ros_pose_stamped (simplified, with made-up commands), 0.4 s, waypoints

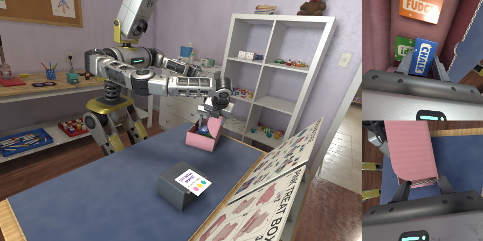R 592 -83 166, -12 55 -83, 99 4 -12, 57. L 518 49 48, 1 -14 -99, -100 -4 0, 44. Base. Camera 737 -869 494, -33 85 -41, 91 41 11
right_pose: {position: {x: 0.5922, y: -0.0827, z: 0.1661}, orientation: {x: -0.676, y: -0.677, z: -0.157, w: 0.246}}
right_gripper: {position: 0.0569}
left_pose: {position: {x: 0.5184, y: 0.0488, z: 0.0482}, orientation: {x: 0.719, y: -0.691, z: 0.051, w: 0.049}}
left_gripper: {position: 0.0444}
base: {forward: 0.0000, left: 0.0000, turn_left: 0.000}

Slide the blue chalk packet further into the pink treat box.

right_pose: {position: {x: 0.5920, y: -0.0827, z: 0.1663}, orientation: {x: -0.676, y: -0.677, z: -0.156, w: 0.247}}
right_gripper: {position: 0.0540}
left_pose: {position: {x: 0.5236, y: 0.0380, z: 0.0440}, orientation: {x: 0.718, y: -0.692, z: 0.051, w: 0.049}}
left_gripper: {position: 0.0554}
